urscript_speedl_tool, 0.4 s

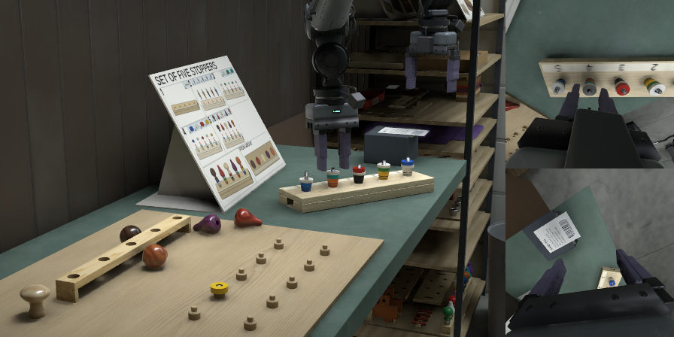R 413 237 1811, 0 100 0, 76 0 -65, 94. L 160 359 1534, 4 100 -7, 96 -1 29, 38. Base. Camera 439, 0 23 97, 100 1 0

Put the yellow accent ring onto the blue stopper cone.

speedl(in_tool([0.000, 0.000, 0.000, 0.00, 0.00, 0.00]), a=5) # right
rq_move(0) # right
speedl(in_tool([-0.138, -0.110, -0.023, -0.01, 0.03, 0.00]), a=5) # left
rq_move(153) # left
set_base([0.000, 0.000, 0.000])
